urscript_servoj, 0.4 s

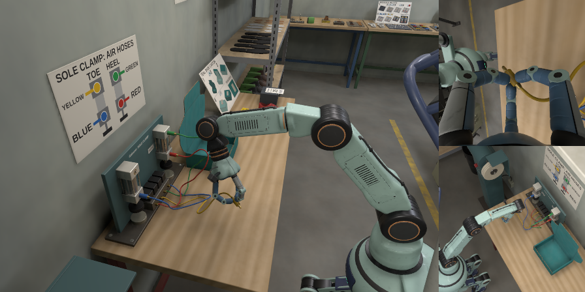R joints -2 26 68 18 101 35, 454 94 148, -43 30 -85, 70 -48 -53, 11, tips 0 -12 130, 14 6 132, -13 6 132. Torso joints 155. Base. Camera 311 755 810, 24 -80 -55, -96 -29 1
servoj([-0.0328, 0.4546, 1.1864, 0.3215, 1.7546, 0.6159])
rq_move(234)
set_thumb([0.000, -0.012, 0.130])
set_index([0.014, 0.006, 0.132])
set_middle([-0.013, 0.006, 0.132])
set_torso([0.155])
set_base([0.000, 0.000, 0.0000])

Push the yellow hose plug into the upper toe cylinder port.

servoj([-0.0441, 0.4268, 1.1395, 0.5598, 1.5848, 1.1128])
rq_move(255)
set_thumb([0.000, -0.011, 0.130])
set_index([0.003, 0.003, 0.125])
set_middle([-0.002, 0.005, 0.126])
